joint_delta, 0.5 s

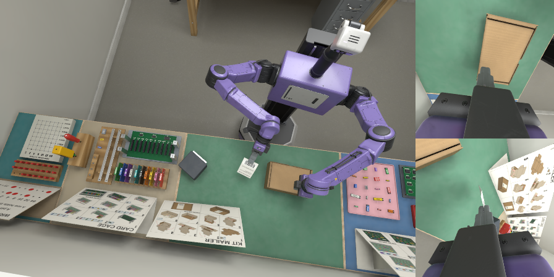R joints 124 49 72 121 -81 -93 19, 539 -164 203, 66 -8 -74, 74 -9 67, 0. L joints 121 13 62 63 -21 -106 -9, 592 84 183, 0 0 -100, -99 -11 0, 0. Torso joints 640. Base. Camera 795 -285 1243, -27 -11 -96, -33 94 -2

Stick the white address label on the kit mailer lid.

R476266544394521527541499 L495506498517486518499500 B500500500
